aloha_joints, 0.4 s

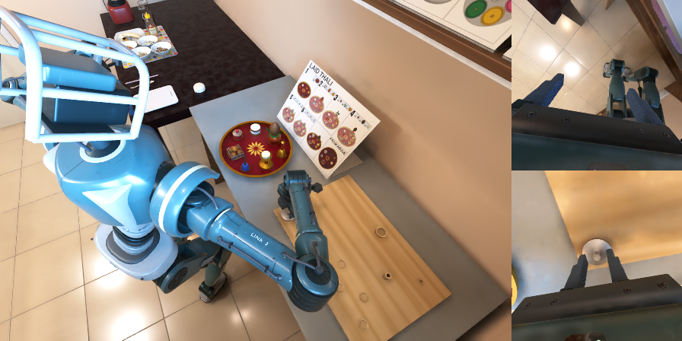R joints 73 97 -92 129 80 -74 66, 283 -395 43, 0 1 -100, -53 -85 0, 34. L joints 109 91 -79 139 -66 109 -128, 247 329 238, 0 0 -100, 0 -100 0, 110. Torso joints 336. Base. Camera -94 -498 848, 48 31 -82, 52 -85 -1
[1.904, 1.591, -1.376, 2.434, -1.158, 1.909, -2.227, 1.00, 1.280, 1.694, -1.609, 2.256, 1.391, -1.294, 1.145, 0.31, 0.336, 0.000, 0.000, 0.000]

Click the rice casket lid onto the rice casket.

[1.904, 1.591, -1.376, 2.433, -1.159, 1.909, -2.227, 1.00, 1.268, 1.688, -1.620, 2.251, 1.376, -1.274, 1.149, 0.31, 0.336, 0.000, 0.000, 0.000]
